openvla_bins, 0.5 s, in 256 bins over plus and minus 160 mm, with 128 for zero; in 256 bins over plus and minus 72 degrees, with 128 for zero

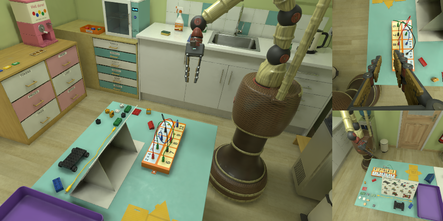R 133 -167 1081, -11 99 12, -97 -14 22, 30. Base. Camera 887, 6 -80 -60

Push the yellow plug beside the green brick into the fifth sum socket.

128 128 128 128 128 128 59 139 92 128
